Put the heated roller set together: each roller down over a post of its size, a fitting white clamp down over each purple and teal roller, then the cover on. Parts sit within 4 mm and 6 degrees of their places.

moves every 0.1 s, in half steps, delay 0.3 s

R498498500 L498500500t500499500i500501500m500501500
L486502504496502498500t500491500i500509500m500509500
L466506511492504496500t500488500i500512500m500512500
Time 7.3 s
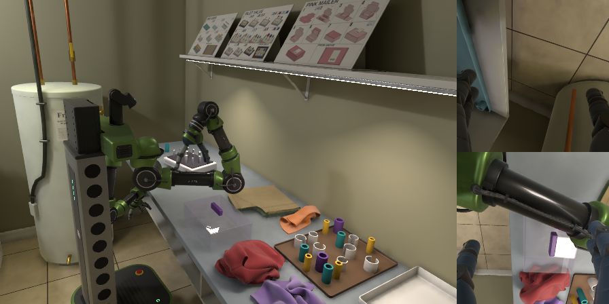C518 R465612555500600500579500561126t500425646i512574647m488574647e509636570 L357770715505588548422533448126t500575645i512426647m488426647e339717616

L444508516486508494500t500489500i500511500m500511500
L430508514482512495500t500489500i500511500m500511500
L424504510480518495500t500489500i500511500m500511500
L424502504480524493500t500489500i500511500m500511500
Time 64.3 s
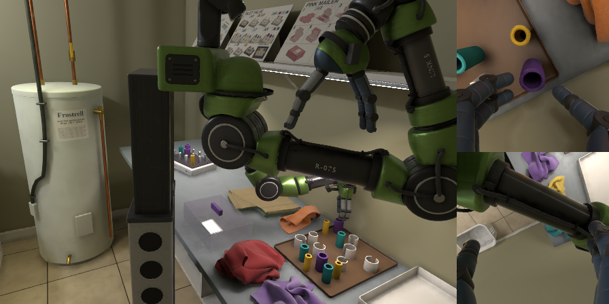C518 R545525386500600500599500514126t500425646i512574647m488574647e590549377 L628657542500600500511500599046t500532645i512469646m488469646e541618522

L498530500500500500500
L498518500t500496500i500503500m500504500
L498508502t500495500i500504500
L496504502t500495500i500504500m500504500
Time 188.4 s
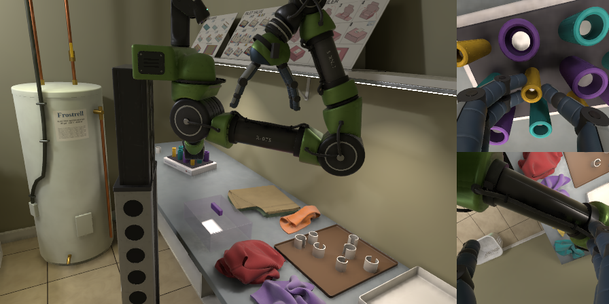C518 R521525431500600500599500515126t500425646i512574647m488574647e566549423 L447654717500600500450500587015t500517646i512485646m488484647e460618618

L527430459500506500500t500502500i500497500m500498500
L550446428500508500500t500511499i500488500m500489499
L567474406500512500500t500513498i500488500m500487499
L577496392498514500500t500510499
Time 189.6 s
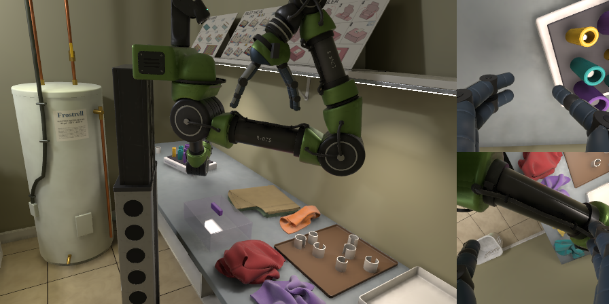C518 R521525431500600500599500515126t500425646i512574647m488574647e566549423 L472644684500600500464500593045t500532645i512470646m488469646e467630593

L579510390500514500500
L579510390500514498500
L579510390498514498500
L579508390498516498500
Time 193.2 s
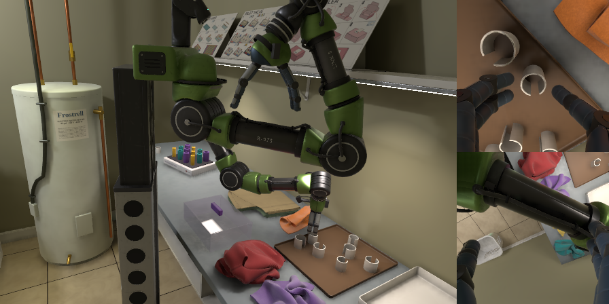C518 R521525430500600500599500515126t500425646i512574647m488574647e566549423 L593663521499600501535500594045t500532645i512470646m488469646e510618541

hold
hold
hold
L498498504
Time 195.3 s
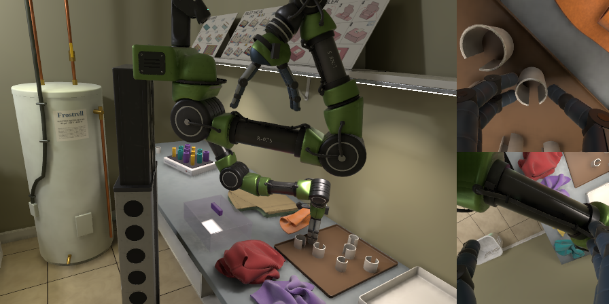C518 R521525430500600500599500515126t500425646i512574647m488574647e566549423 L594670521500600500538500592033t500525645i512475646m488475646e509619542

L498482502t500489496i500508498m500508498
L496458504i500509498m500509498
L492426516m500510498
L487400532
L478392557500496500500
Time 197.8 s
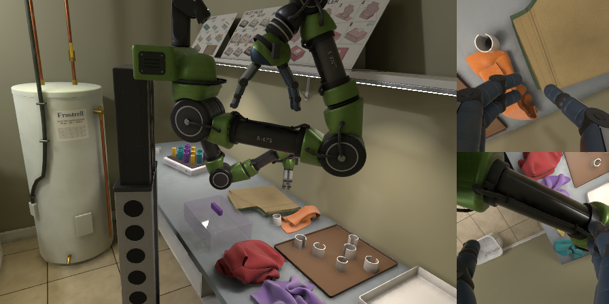C518 R521525430500600500599500515126t500425646i512574647m488574647e566549422 L573642579501600500511500599027t500522646i512479647m488478647e495629563

L460556435500514486500
L454564425500516484500
L452564423500516484500
L454562427500516484500
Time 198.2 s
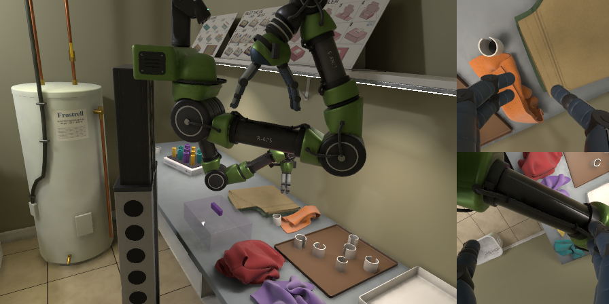C518 R521525431500600500599500515126t500425646i512574647m488574647e566549422 L570646574504600500515499599044t500531646i512470647m488470647e489631562

L462552441500512486500
L473538457500510490500
L483522474
hold
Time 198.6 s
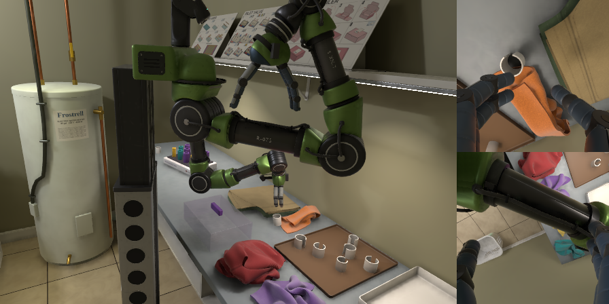C518 R521525430500600500599500515126t500425646i512574647m488574647e566549422 L563657561514599500524497597044t500531646i512470647m488470647e473634562

hold
hold
L500516500500500498500
L502530500
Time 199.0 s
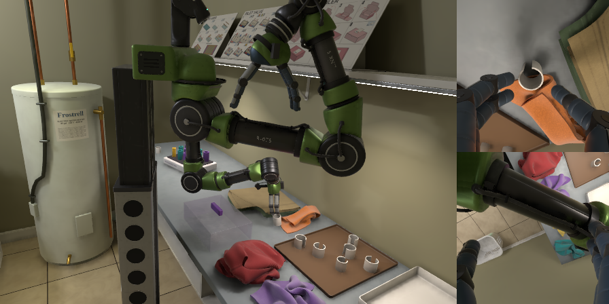C518 R521525430500600500599500515126t500425646i512574647m488574647e566549423 L560662555518598500528495596044t500531646i512470647m488470647e467635563

L504542500
L504542500
L504532500
L502520500t500495500i500505500m500505500
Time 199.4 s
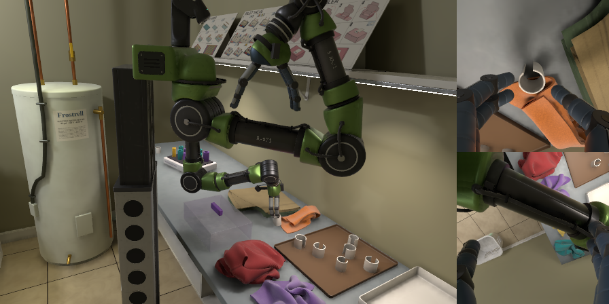C518 R521525430500600500599500515126t500425646i512574647m488574647e566549423 L560665554519598500528495596044t500531646i512470647m488470647e466635563

Lt500494500
L498504502t500494500i500505500m500505500
Lt500495500i500505500m500505500
L498500502t500496499i500503499m500503499
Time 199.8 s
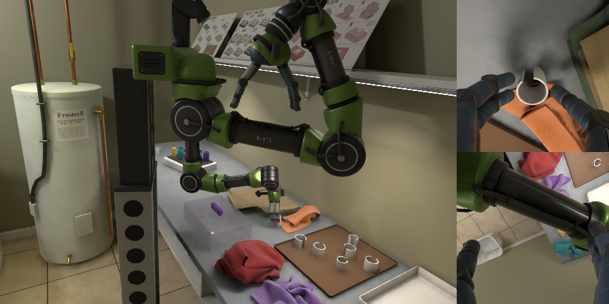C518 R521525430500600500599500515126t500425646i512574647m488574647e566549423 L561671554519598500528495596040t500529646i512472647m488472647e465635563

Lt500492497i500506498m500506498
Lt500488495i500509497m500509497
Lt500489496
L498496502t500489497i500509498m500509498
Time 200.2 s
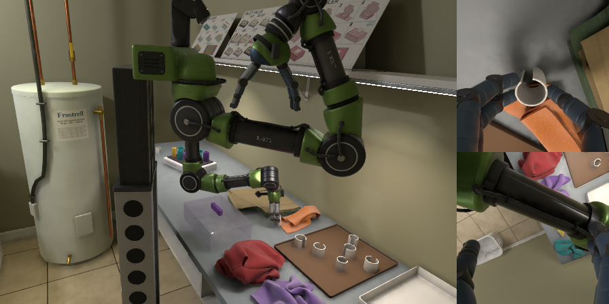C518 R521525430500600500599500515126t500425646i512574647m488574647e566549423 L561671554519598500528495596032t500524646i512476647m488476647e465635564

L496482502m500510498
L494462504
L488432512
L481408525
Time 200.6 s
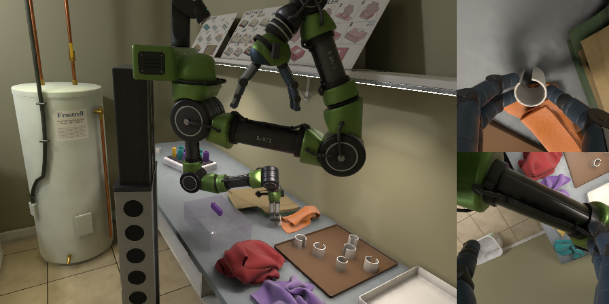C518 R521525430500600500599500515126t500425646i512574647m488574647e566549423 L561671554519598500528495596030t500523645i512476646m488476646e465635563

L465398543500496500500
L450402560500490500500
L436420576500478502500
L427438586498466504500
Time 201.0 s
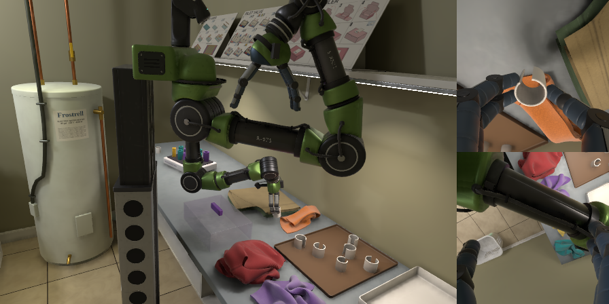C518 R521525430500600500599500515126t500425646i512574647m488574647e566549423 L559659557519598499528495596030t500523645i512476646m488476647e466635563

L421458594496460504500
L417472600496460504500
L413484605498462504500
L411490607498462504500
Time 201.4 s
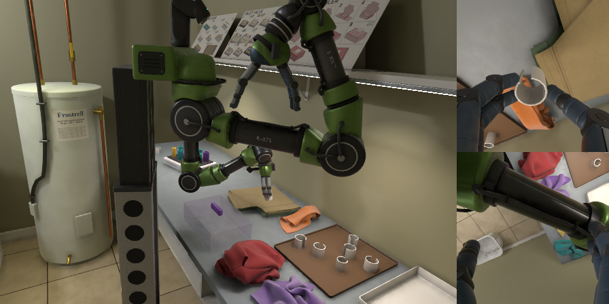C518 R521525430500600500599500515126t500425646i512574647m488574647e566549422 L549645569518598501515496599029t500523645i512476646m488477647e463635564

L411494607498464504500
L413496607498464504500
L413498607498466504500
L413498607498466504500
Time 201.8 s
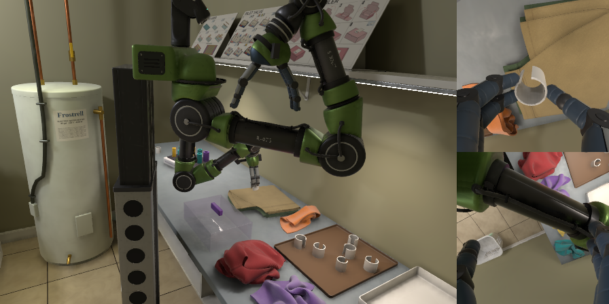C518 R521525431500600500599500515126t500425646i512574647m488574647e566549423 L534642587516599502492499600029t500523645i512476646m488477647e455634564

L411498607498466504500
L411498607500464504500
L411498607500464504500
L413498607500464504500
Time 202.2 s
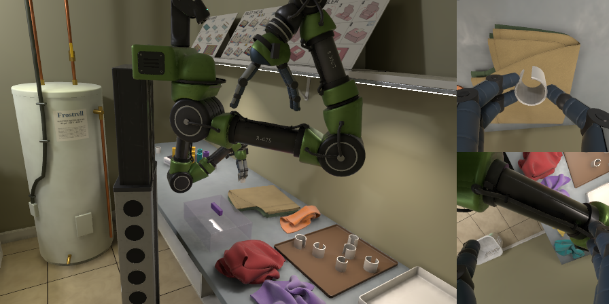C518 R521525431500600500599500515126t500425646i512574647m488574647e566549423 L519642605514599503472501596029t500523645i512476646m488477647e450634560

L413498607498466504500
L413498607498466504500
L411498607498466504500
L411498609500464504500
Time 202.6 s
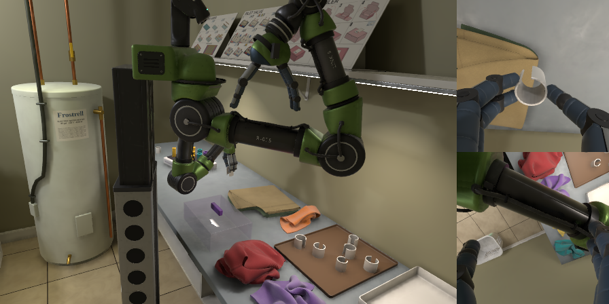C518 R521525431500600500599500515126t500425646i512574647m488574647e566549423 L504641623511599504453502588029t500523645i512476646m488477647e453634557

L411498609500466504500
L411498609498466504500
L411496609498466504500
L411496609498464506500
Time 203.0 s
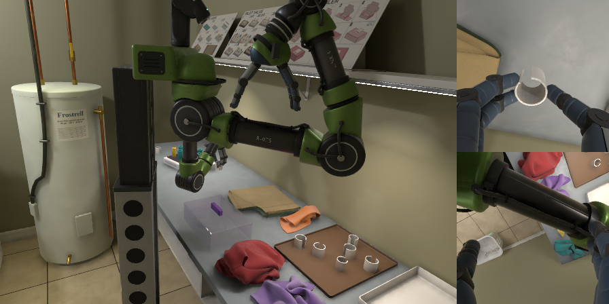C518 R521525431500600500599500515126t500425646i512574647m488574647e566549423 L489641641509600504436503577029t500523645i512476646m488477647e461635562

L411498607498464506500
L411498607498464504500
L411498607498466504500
L411496607498466504500
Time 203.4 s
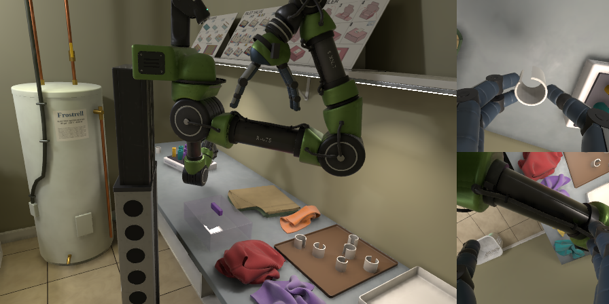C518 R521525431500600500599500515126t500425646i512574647m488574647e566549423 L474640659506600504422503563029t500523645i512476646m488477647e466634576

L411496607498466504500
L411496607498466504500
L411498607498464504500
L413500607498464504500
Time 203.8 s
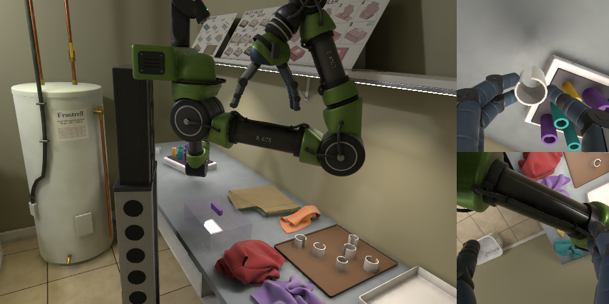C518 R521525431500600500599500515126t500425646i512574647m488574647e566549423 L459640677504600502411502545029t500523645i512476646m488477647e466630593

L413500607498466504500
L413502605500468502500t500490497i500510497m500509497
L413504603500472502500
L419506596500474502500
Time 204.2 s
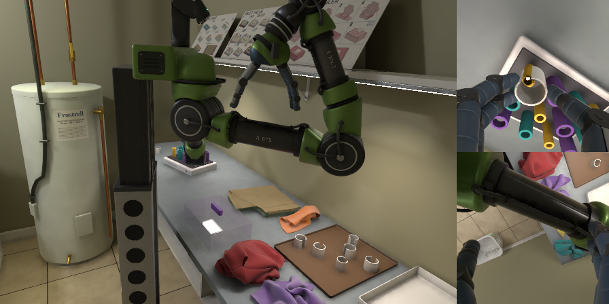C518 R521525431500600500599500515126t500425646i512574647m488574647e566549423 L444640695501600501403501526029t500523645i512476646m488477647e462623610

L434504578500480502500
L452504555500486500500
L471502529502492500500
hold
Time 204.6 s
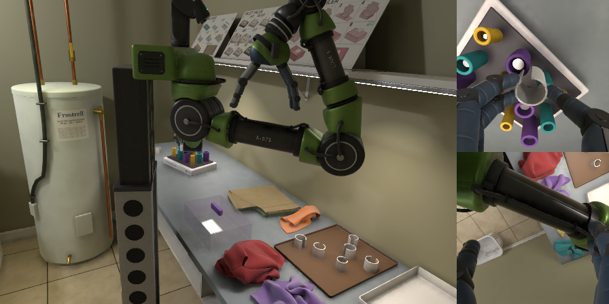C518 R521525431500600500599500515126t500425646i512574647m488574647e566549423 L430641712500600499400501509029t500523645i512476646m488477646e456611627

hold
hold
hold
hold
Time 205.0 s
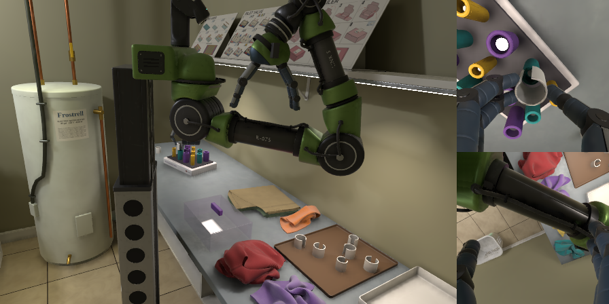C518 R521525431500600500599500515126t500425646i512574647m488574647e566549423 L425641718501600499400501504029t500523645i512476646m488477646e453604634

hold
hold
L500498496
hold
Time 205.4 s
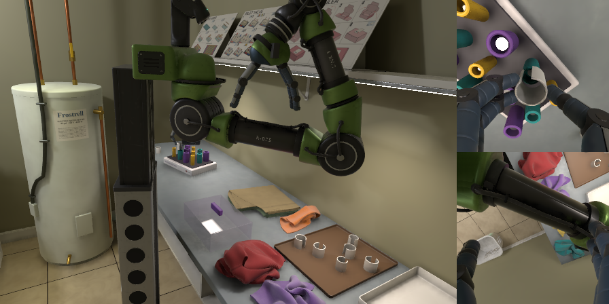C518 R521525431500600500599500515126t500425646i512574647m488574647e566549423 L425641718500600500400500504029t500523645i512476646m488477646e453604633

hold
hold
hold
hold
L500502498
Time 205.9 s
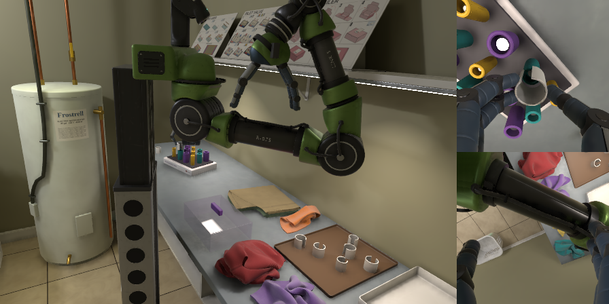C518 R521525431500600500599500515126t500425646i512574647m488574647e566549423 L426641717500600500400500504029t500523645i512476646m488477646e453604633

L500512498
L500526498
L498546498
L498562498
L498572496
L498568496
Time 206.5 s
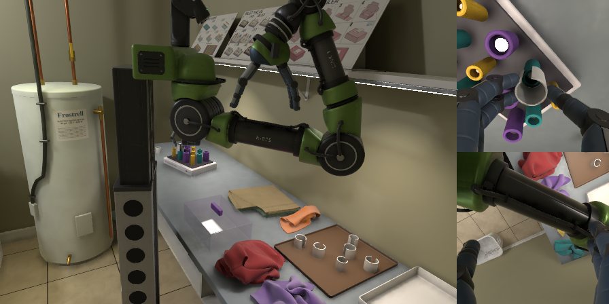C518 R521525431500600500599500515126t500425646i512574647m488574647e566549423 L426644718500600500400500504029t500523645i512476646m488477646e454605633

L498550498
L498530498
hold
hold
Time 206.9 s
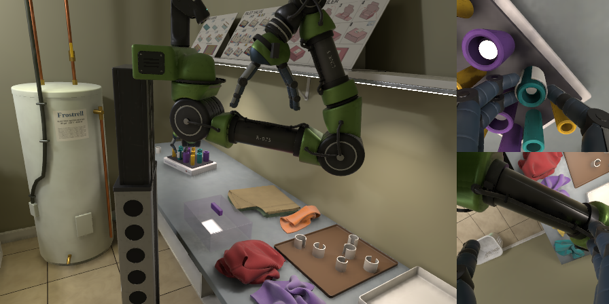C518 R521525431500600500599500515126t500425646i512574647m488574647e566549423 L426656717500600499400500504029t500523645i512476646m488477646e454606632

hold
Lt500493498i500508498m500507498
L498494498t500498499i500503499m500502499
L498480498t500501500i500499500m500499500
L500458496t500502500i500498500m500498500
L510430484t500503500i500496500m500497500
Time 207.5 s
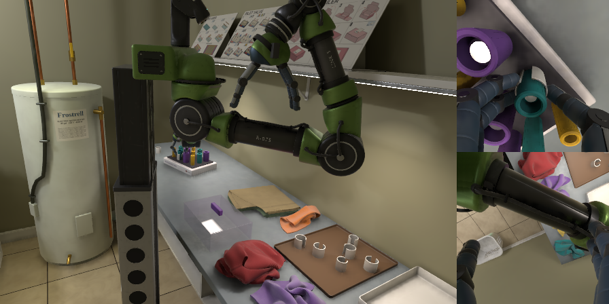C518 R521525431500600500599500515126t500425646i512574647m488574647e566549423 L426659717500600500400500504029t500523645i512476646m488477646e454606631

L521414467500502500500t500500499i500499500m500499500
L544426437500512500500t500504500i500495500m500495500
L563452412500522500500t500508500i500493500m500492500
L579482392498528500500t500508501
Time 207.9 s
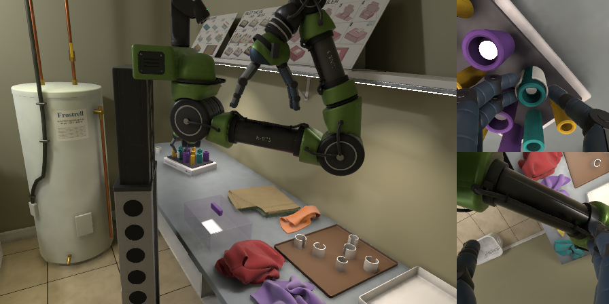C518 R521524431500600500599500515126t500425646i512574647m488574647e566549423 L426653717500600500400500504035t500526645i512474646m488475646e454607631

L583496386498528500500m500495500
L583504384498526500500i500498500
L583506386498526500500t500501500
L583508386498526498500t500501500
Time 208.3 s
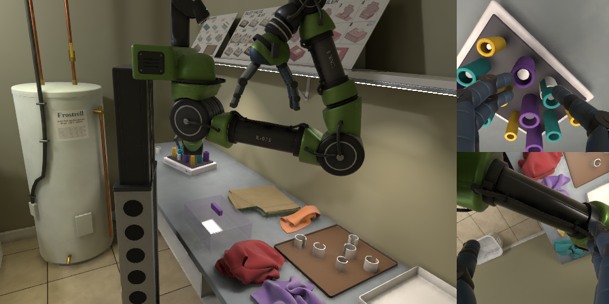C518 R521525431500600500599500515126t500425646i512574647m488574647e566549423 L436643704500600501401500514048t500533645i512468646m488468646e459616620

L583508386498526498500
L583508386498526498500
L583508386500526500500
L583508386498528500500
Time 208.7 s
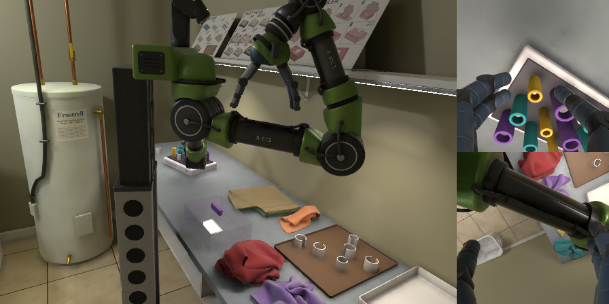C518 R521525431500600500599500515126t500425646i512574647m488574647e566549423 L451644685500600500404499530051t500535645i512466646m488466646e464627603

L583508386498528500500
L583508386498530498500
L583510386498532498500
L583510386498534498500
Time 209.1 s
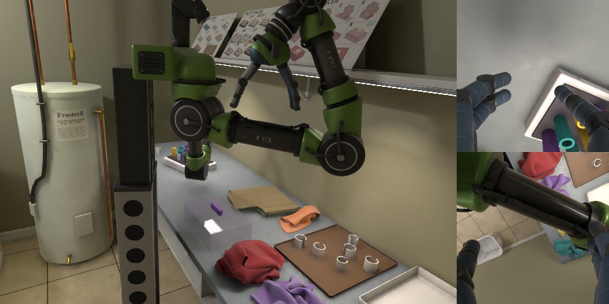C518 R521525431500600500599500515126t500425646i512574647m488574647e566549423 L465645666499600501410499544052t500535645i512466646m488466646e466633584

L583510388498536500500
L581510388498540498500
L581512390498544498500
L575514396498546498500
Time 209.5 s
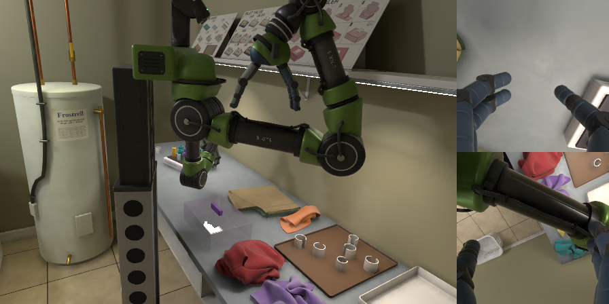C518 R521525431500600500599500515126t500425646i512574647m488574647e566549423 L480647646499600500420499560052t500535645i512466646m488466646e464635568

L571514402498548498500
L567514408498548498500
L565514412498548498500
L564514416498548498500
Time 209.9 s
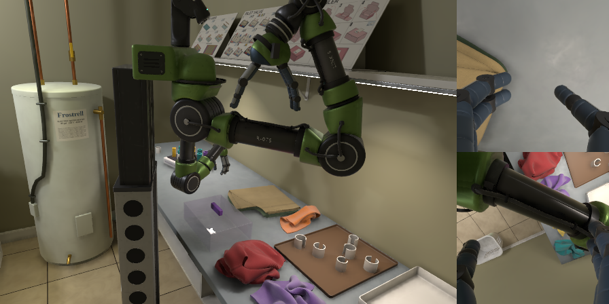C518 R521525431500600500599500515126t500425646i512574647m488574647e566549423 L494649627499600500437499578052t500535645i512466646m488466646e455634557

L562514416498550498500
L560514418498550498500
L560514418498550498500
L558514420498548498500
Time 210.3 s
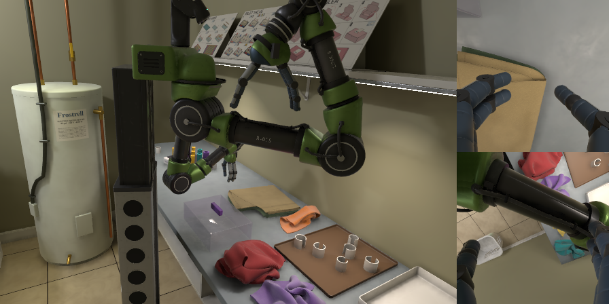C518 R521525431500600500599500515126t500425646i512574647m488574647e566549423 L506651612499600500461499592052t500535645i512466646m488466646e447633555

L560514418498548498500
L562514416498548498500
L563514412498550498500
L567514408498550498500
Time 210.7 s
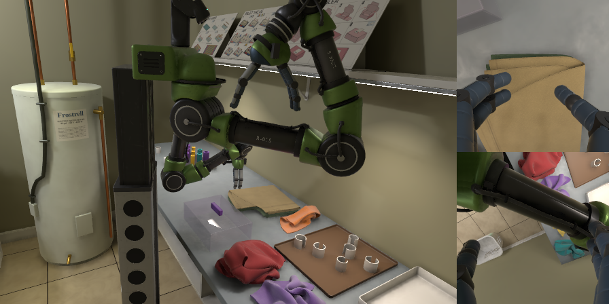C518 R521525431500600500599500515126t500425646i512574647m488574647e566549423 L516653598499600501490499599052t500535645i512466646m488466646e443632559

L573514402498550498500
L577514394498548500500
L581514390498548500500
L583514388498546498500
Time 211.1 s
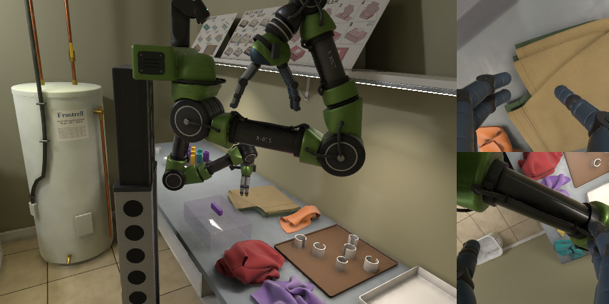C518 R521525431500600500599500515126t500425646i512574647m488574647e566549423 L527655583499600501519499598052t500535645i512466646m488466646e445633564

L583512386498544498500
L583512386498542498500
L583510386498542500500
L583510386498542500500
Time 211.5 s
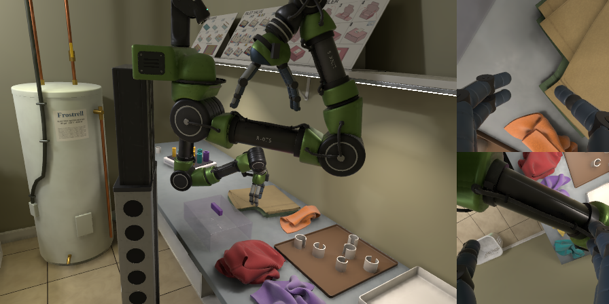C518 R521525431500600500599500515126t500425646i512574647m488574647e566549423 L541658565499600501545500589052t500535645i512466646m488466646e455634566

L583510386498540498500
L583512386498536498500
L583512388498530498500
L581512390498520498500
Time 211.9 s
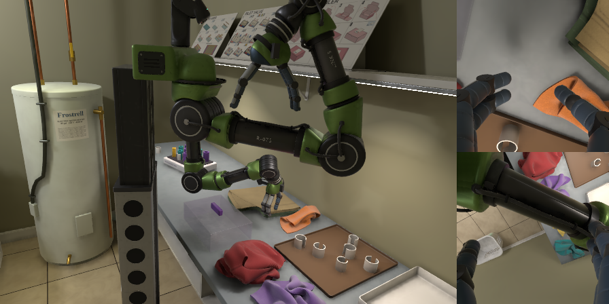C518 R521525430500600500599500515126t500425646i512574647m488574647e566549423 L555660545499600501566500575052t500535645i512466646m488466646e469634562

L577510396
L561508414
L546504437
L525502465
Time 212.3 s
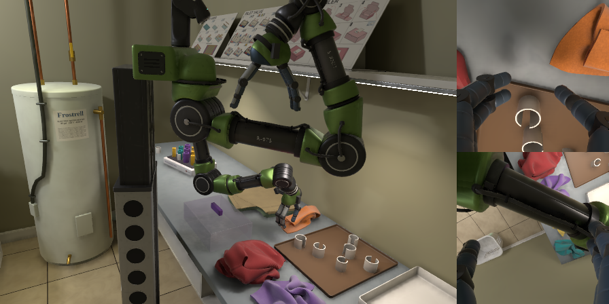C518 R521525430500600500599500515126t500425646i512574647m488574647e566549423 L570662526499600501579500562052t500535645i512466646m488466646e483632553

hold
hold
hold
hold
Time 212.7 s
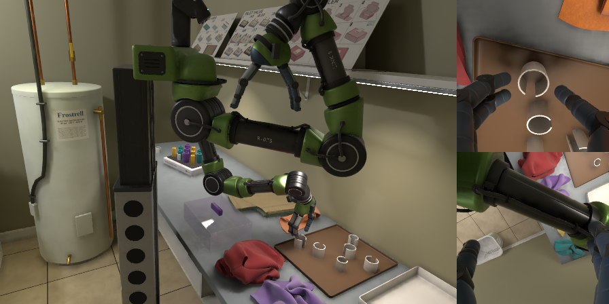C518 R521525430500600500599500515126t500425646i512574647m488574647e566549423 L579663513500600501580500561052t500535645i512466646m488466646e493627546

hold
hold
L498498504
hold
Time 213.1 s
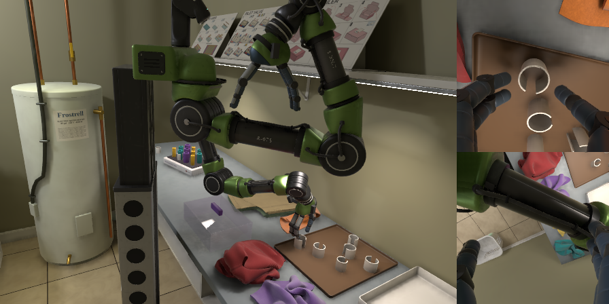C518 R521525431500600500599500515126t500425646i512574647m488574647e566549423 L580663513500600500580500561052t500535645i512466646m488466646e493627546

hold
hold
hold
L498512504
